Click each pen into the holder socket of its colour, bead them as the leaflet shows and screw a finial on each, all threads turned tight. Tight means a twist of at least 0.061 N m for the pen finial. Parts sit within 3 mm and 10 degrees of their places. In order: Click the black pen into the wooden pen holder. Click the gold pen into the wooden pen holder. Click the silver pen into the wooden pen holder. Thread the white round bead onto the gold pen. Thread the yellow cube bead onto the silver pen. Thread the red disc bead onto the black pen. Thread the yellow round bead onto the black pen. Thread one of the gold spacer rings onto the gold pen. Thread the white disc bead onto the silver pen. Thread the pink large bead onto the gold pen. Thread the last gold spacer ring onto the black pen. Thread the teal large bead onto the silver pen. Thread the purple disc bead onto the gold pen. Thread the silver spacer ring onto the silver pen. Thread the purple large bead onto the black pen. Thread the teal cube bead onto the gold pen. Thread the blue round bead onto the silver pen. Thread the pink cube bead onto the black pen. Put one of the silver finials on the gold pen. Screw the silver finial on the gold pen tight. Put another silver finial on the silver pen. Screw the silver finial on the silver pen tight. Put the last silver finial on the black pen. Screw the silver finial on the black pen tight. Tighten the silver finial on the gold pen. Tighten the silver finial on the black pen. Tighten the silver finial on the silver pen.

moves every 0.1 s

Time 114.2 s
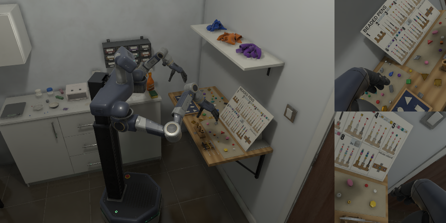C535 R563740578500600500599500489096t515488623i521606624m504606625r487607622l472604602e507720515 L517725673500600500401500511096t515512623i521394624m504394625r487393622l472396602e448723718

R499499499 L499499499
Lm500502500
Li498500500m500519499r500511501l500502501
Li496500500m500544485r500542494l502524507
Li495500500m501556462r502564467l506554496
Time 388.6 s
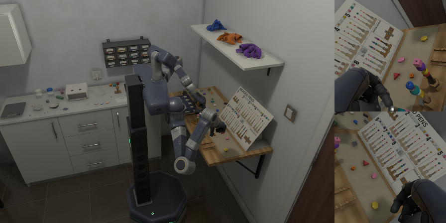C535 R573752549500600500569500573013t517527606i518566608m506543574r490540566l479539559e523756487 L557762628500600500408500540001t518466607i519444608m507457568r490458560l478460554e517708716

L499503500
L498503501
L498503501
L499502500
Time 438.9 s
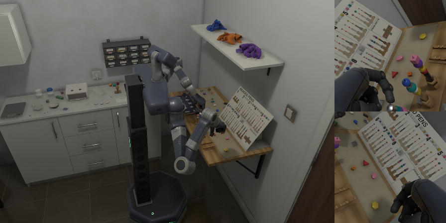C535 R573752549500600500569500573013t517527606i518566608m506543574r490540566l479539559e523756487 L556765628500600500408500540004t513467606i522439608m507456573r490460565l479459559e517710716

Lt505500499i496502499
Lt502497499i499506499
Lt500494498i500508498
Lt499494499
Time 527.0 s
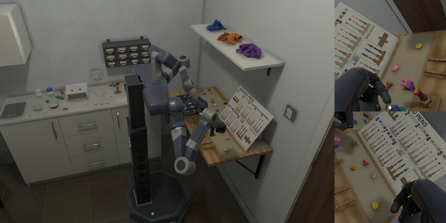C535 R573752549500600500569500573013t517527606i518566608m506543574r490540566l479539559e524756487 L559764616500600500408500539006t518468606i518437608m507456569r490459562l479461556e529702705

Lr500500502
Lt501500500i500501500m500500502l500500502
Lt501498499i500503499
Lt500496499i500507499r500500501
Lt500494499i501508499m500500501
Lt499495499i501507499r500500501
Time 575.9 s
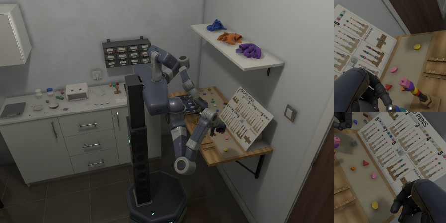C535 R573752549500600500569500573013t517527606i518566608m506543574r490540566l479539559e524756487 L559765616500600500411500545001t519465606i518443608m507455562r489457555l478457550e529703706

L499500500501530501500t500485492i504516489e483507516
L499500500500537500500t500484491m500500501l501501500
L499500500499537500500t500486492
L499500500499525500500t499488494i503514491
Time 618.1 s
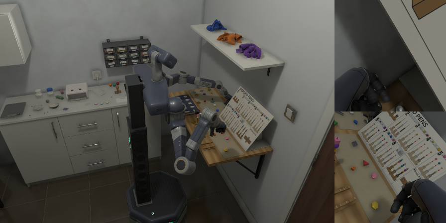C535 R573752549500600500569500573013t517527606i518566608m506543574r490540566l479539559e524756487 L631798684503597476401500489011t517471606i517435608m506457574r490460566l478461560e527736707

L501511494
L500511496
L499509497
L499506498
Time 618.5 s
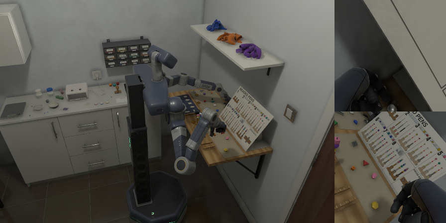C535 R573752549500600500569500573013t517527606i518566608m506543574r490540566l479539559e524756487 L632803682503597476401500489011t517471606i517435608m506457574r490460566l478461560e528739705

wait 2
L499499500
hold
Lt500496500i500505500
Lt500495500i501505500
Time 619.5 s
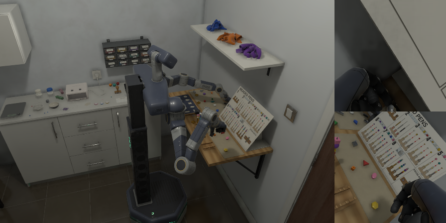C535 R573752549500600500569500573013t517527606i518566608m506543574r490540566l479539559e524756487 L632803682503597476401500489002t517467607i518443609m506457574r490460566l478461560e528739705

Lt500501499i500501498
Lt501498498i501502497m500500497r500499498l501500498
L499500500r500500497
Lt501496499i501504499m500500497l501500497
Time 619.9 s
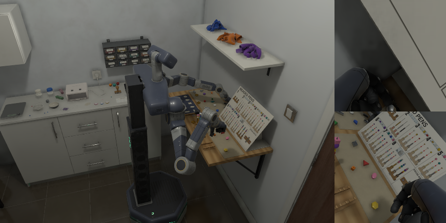C535 R573752549500600500569500573013t517527606i518566608m506543574r490540566l479539559e524756487 L632803682503597476401500489001t518466605i519443607m506457572r490460564l479461558e528739705

Lm500500497r500500497
Lm500500497r500500497l500500498
Lm500500497l500500498
Lm500500497r500500497l500500498
hold
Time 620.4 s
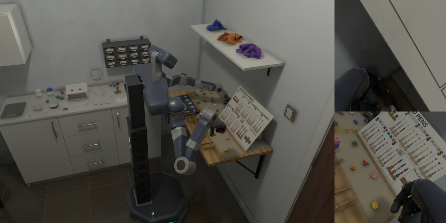C535 R573752549500600500569500573013t517527606i518566608m506543574r490540566l479539559e524756487 L632803682503597476401500489001t518466606i519444608m506456567r490460560l479461555e528739705

Lm500499498r500499498l500499498
hold
hold
L497492500m500500499r499499499l500499499
L493484500500501500500e496490507
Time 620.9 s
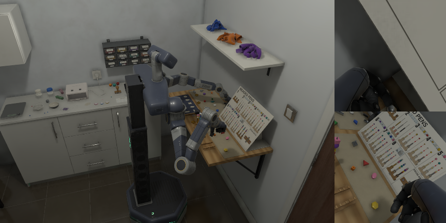C535 R573752549500600500569500573013t517527606i518566608m506543574r490540566l479539559e524756487 L631801682503597476401500489001t518466606i519444608m506456565r490459558l478459553e528739705

L483478500500502500500e487486515
L472475499500503500500e478486521
L466470497500505500500e474486522
L464467493500506500500e474484520
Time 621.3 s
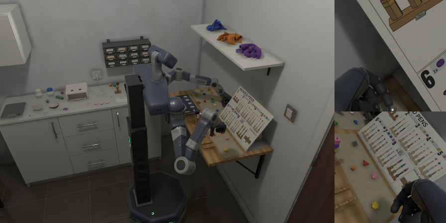C535 R573752549500600500569500573013t517527606i518566608m506543574r490540566l479539559e524756487 L620789681502597477400501494001t518466606i519444608m506456565r490458558l478459553e519732714

L463465490499506500500e474482518
L463465487499506501500e475482515
L464467482499507501500e479484511
L466471476500507500500e483485508
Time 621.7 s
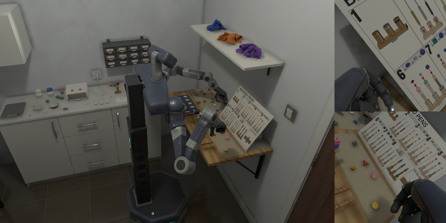C535 R573752549500600500569500573013t517527606i518566608m506543574r490540566l479539559e524756487 L604775674500597476400501504001t518466606i519444608m506456565r490458558l478459553e508724721

L468476469500507500500e489486505
L470481463499508501500e494488503
L472486459499508501500e502490499
L474489456500507501500e506491498
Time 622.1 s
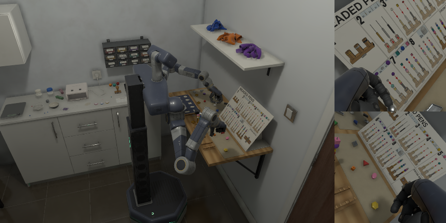C535 R573752549500600500569500573013t517527606i518566608m506543574r490540566l479539559e524756487 L591767657497597476401500515001t518466606i519444608m506456565r490458558l478459553e504718722

L475491455500507500500e510491496
L476492456500507500500e512490495
L476492455500507500500
L476492455499507500500
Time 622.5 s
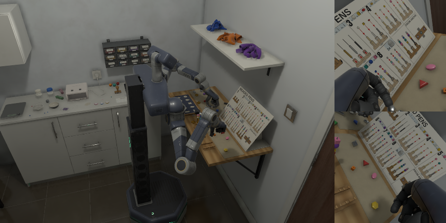C535 R573752549500600500569500573013t517527606i518566608m506543574r490540566l479539559e524756486 L581764638494597477403500525001t518466606i519444608m506456565r490458558l478459553e510714720

L476491456499507500500
L475492456500507501500e524489487
L475492456500506500500e527487482
L476492456500506500500e528490481
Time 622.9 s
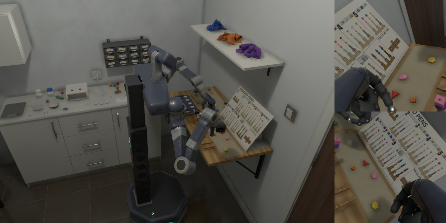C535 R573752549500600500569500573013t517527606i518566608m506543574r490540566l479539559e524756487 L570761618492597478406500534001t518466606i519444608m506456565r490458558l478459553e520709714

L478492460499505500500e526493480
L481494465499504500500e524493479
L485498475500503500500
L490502486500502500500
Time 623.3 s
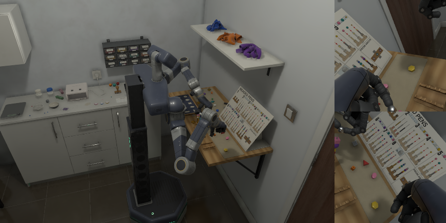C535 R573752549500600500569500573013t517527606i518566608m506543574r490540566l479539559e524756487 L564759604491597478408500539001t518466606i519444608m506456565r490458558l478459553e530706705

L495502494
hold
hold
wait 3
L499500501
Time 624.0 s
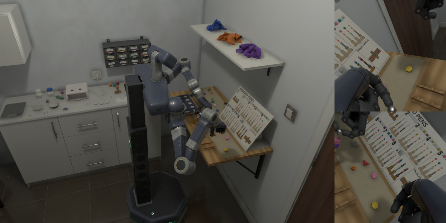C535 R573752549500600500569500573013t517527606i518566608m506543574r490540566l479539559e524756487 L563759603490597478408500540001t518466606i519444608m506456565r490458558l478459553e532707704

hold
L498500501
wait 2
L500503501
L500507502
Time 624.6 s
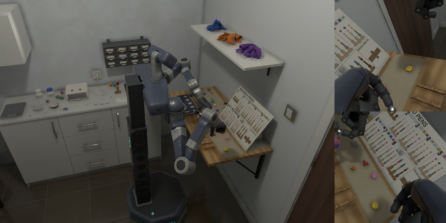C535 R573752549500600500569500573013t517527606i518566608m506543574r490540566l479539559e524756487 L563760604490597478408500540001t518466606i519444608m506456565r490458558l478459553e532707704

L499507502
L499505501
L499504501
L499503500
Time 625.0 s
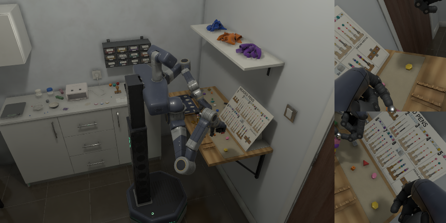C535 R573752549500600500569500573013t517527606i518566608m506543574r490540566l479539559e524756487 L563763604490597478408500540001t518466606i519444608m506456565r490458558l478459553e532709704

L498503500
L499503501
Lt499498499
Lm500500501
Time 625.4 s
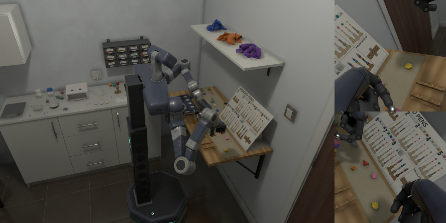C535 R573752549500600500569500573013t517527606i518566608m506543574r490540566l479539559e524756487 L563764604491597477408500540001t518466606i519444608m506456566r490458558l478459553e532710705

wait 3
Lt500498499i500501499m500500501r500500501l500500501
Lt500502500i500496500m500500502r500500502l500500502
Li500495500m500500503r500501503
L499501500t501502500m500500503l501501502
Lt502501500i499498500r500500502l501501502
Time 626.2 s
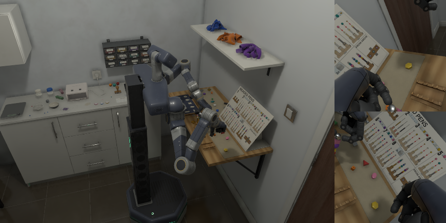C535 R573752549500600500569500573013t517527606i518566608m506543574r490540566l479539559e524756487 L563764604490597478408500540005t518468606i519440608m506456569r490459560l478459555e532710705

Lm500500502r500500502
Lt502500500i499501500m500500502
Lt501498500i500503500l500500501
Lt500495499i501507499r500500501
Lt499493498i501508498m500500501
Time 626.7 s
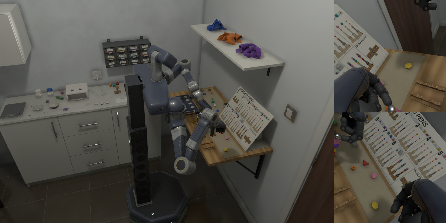C535 R573752549500600500569500573013t517527606i518566608m506543574r490540566l479539559e524756487 L563764604490597478408500540004t520467606i518442608m506456571r490459562l478460557e532710704

Li501507498r500500501
Lt499495498l501500501
Lt498495498r500500501
Li502505498m500500501
Lt498494498
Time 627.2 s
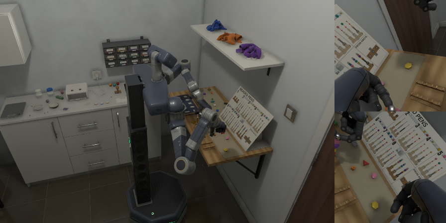C535 R573752549500600500569500573013t517527606i518566608m506543574r490540566l479539559e524756487 L563764604491597478408500540001t518466607i519444608m507456572r490459564l479460558e532710704

Lt497494498i502505498
Li502505498
hold
Lt499494498i501506497
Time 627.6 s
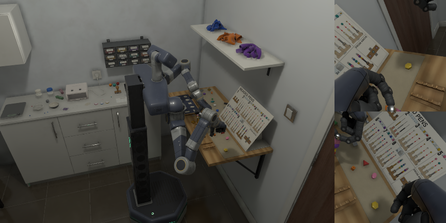C535 R573752549500600500569500573013t517527606i518566608m506543574r490540566l479539559e524756487 L563764604491597478408500540001t515466606i522444609m507456573r490459564l479460558e532710704

Lt498500500i501500499
Lt498501500i502497499
Li502496499
Lt501502500i500497500
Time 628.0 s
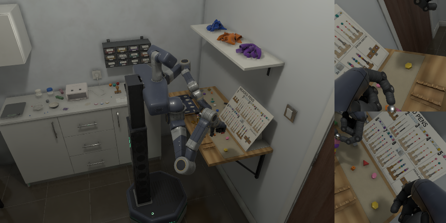C535 R573752549500600500569500573013t517527606i518566608m506543574r490540566l479539559e524756487 L563764604490597478408500540002t513466606i524442608m507456573r490459564l479460558e532710704

Lt504502499i496497500
Lt506502499i493498500
Lt506501500
Lt504499500i498502500
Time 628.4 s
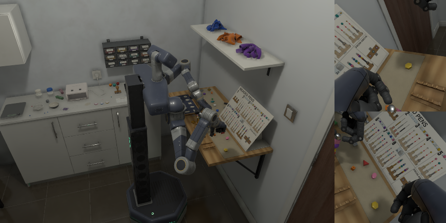C535 R573752549500600500569500573013t517527606i518566608m506543574r490540566l479539559e524756487 L563764604490597478408500540006t518469606i519439608m507456573r490459564l479460558e532710704

Lt501496500i500505499
Lt500494499i501508499
Lt499494498i501508498
Lt499495499
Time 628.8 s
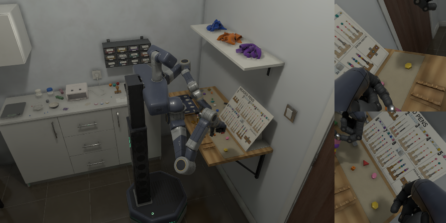C535 R573752549500600500569500573013t517527606i518566608m506543574r490540566l479539559e524756487 L563764604491597477408500540001t519466607i519444608m507456573r490459564l479460558e532710704

hold
Lt499495498
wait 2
Lt499495498
hold
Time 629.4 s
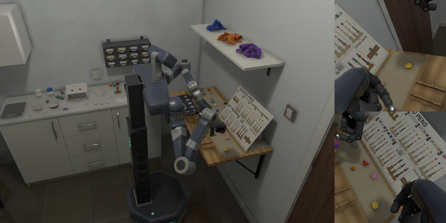C535 R573752549500600500569500573013t517527606i518566608m506543574r490540566l479539559e524756487 L563764604491597478408500540001t518466606i519444608m507456573r490459564l479460558e532710704

hold
Lt499500500i501500500
Lt500501500i501497500
Lt500502500i501495500
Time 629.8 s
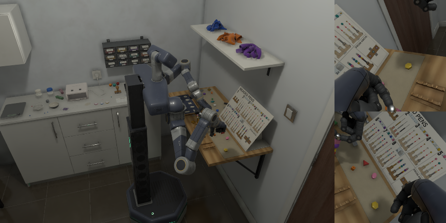C535 R573752549500600500569500573013t517527606i518566608m506543574r490540566l479539559e524756487 L563764604490597478408500540002t518467607i519443609m507456573r490459564l479460558e532710704

hold
L499499501t501501500i499498500
Lt502500500
hold
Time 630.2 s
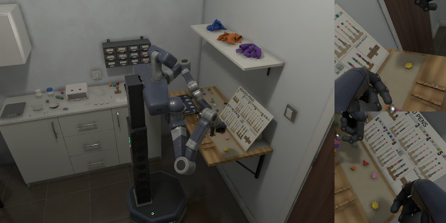C535 R573752549500600500569500573013t517527606i518566608m506543574r490540566l479539559e524756487 L563764604490597478408500540006t519468607i519439608m507456573r490459564l479460558e532710705

Lt502499499i499501500
Lt501498499i500504499
Lt500495498i501507498
Lt499493498i501508498
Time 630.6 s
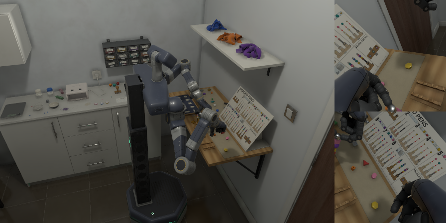C535 R573752549500600500569500573013t517527606i518566608m506543574r490540566l479539559e524756487 L563764604490597478408500540002t520467606i519443607m507456573r490459564l479460558e532710705

Lt499494499
Lt499495499
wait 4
Lt499495498
hold
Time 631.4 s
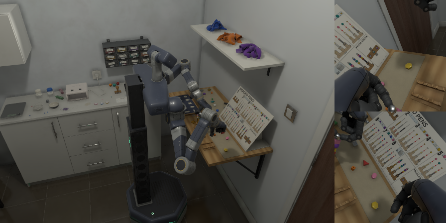C535 R573752549500600500569500573013t517527606i518566608m506543574r490540566l479539559e524756487 L563764604491597478408500540001t519466607i518444608m507456573r490459564l479460558e532710705

hold
Lt501497498i501503498
Lt501500499i500499499
Lt501502499i500496500
L499500500i500496500
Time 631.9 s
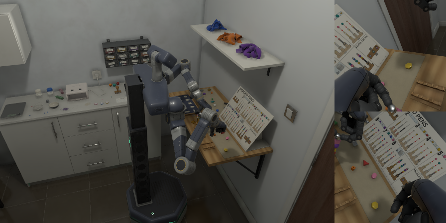C535 R573752549500600500569500573013t517527606i518566608m506543574r490540566l479539559e524756487 L563764604490597478408500540002t519466606i519442608m507456573r490459564l479460558e532710705

Lt499502500
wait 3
Li500498500m500500501
Lt499501500i499497500m500500502r500500502l500501501
Li499498500
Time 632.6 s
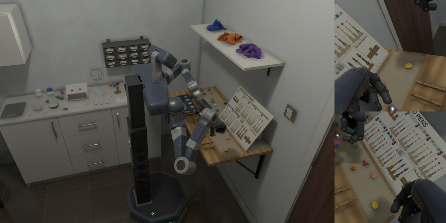C535 R573752549500600500569500573013t517527606i518566608m506543574r490540566l479539559e524756487 L563764604490597478408500540007t518469606i519438608m507456574r490459564l479460558e532710705

L499499500501500500500t499502500i499498500
L499499500503500499500l500500501
L498499500505500497500
L497499500507500496500
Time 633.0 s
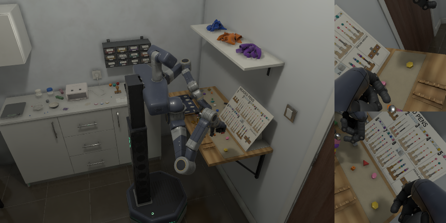C535 R573752549500600500569500573013t517527606i518566608m506543574r490540566l479539559e524756487 L563764604492598482408500540009t517471606i518436608m507456575r490459566l478461559e533708703

L498499500509500496500e509482484
L498500500510500496500l501500500
L498499500510500496500
L498499500507500497500
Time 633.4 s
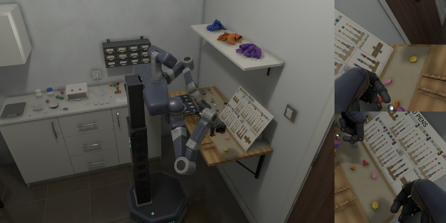C535 R573752549500600500569500573013t517527606i518566608m506543574r490540566l479539559e524756487 L563764604498600496408500540010t517471606i518436608m507456575r490459566l479461559e537701696

L499499500504500498500
L498500501502500499500
L498500501
hold
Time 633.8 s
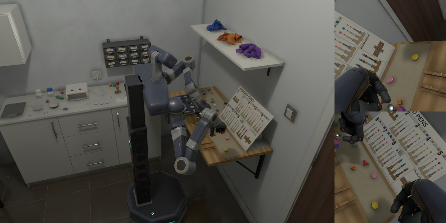C535 R573752549500600500569500573013t517527606i518566608m506543574r490540566l479539559e524756487 L563764605500600500408500540010t517471606i518436608m507456575r490459566l479461559e538699694

hold
L499500500
L498501500
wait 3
Lt500495500i500505500
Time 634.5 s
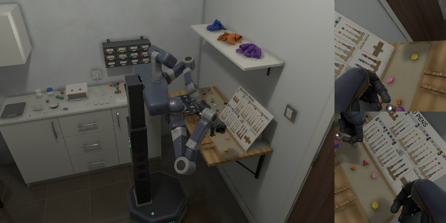C535 R573752549500600500569500573013t517527606i518566608m506543574r490540566l479539559e524756487 L563764604500600500408500540010t517471606i518436608m507456575r490459566l479461559e539700693

hold
Li501505500
Lt500498500i501505500
Li501505500
